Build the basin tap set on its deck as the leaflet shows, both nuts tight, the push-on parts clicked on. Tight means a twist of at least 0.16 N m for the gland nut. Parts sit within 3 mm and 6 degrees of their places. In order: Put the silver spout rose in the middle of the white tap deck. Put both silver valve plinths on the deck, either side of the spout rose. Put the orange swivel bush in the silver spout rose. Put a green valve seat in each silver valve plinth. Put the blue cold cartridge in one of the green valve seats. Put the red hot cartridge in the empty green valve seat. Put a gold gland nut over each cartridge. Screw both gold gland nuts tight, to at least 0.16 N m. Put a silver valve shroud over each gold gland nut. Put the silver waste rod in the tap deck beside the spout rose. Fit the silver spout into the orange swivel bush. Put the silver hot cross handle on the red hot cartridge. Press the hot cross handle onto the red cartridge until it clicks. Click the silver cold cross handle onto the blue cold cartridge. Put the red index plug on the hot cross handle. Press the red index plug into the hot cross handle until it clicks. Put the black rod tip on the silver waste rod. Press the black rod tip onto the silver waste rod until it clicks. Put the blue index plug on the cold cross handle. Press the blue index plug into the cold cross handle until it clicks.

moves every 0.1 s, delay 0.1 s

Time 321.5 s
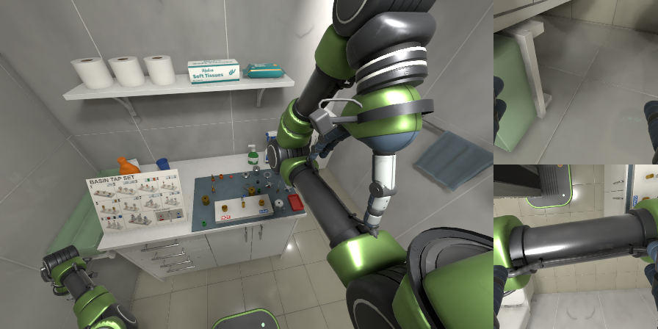C543 R541554298501600499481501598126t500425646i512574647m488574647e531577344 L319716296460588526512533406126t500575645i512426647m488426647e412652252

R502491499 L501490500
hold
hold
hold
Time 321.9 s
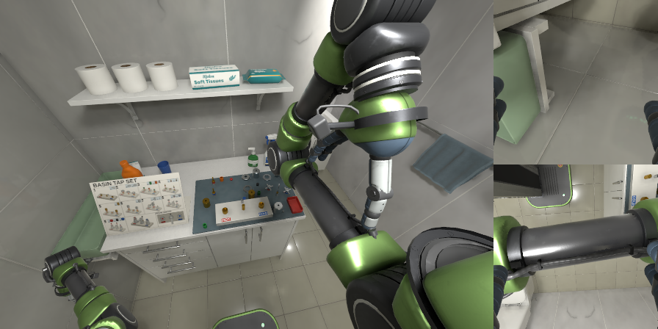C543 R541555298501600499481501598126t500425646i512574647m488574647e531580344 L319717297460588526512533406126t500575645i512426647m488426647e412653252

L501498499
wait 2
R503503499500497497500t500506500i500494500m500494500 L506497501502496500500t500494500i500506500m500506500
R505506499499494494500t500512500i500488500m500488500 L513496504504492499500t500488500i500512500m500512500
R508510501498489489500i500489500m500489500 L522494509507486498500t500488500i500512500m500512500
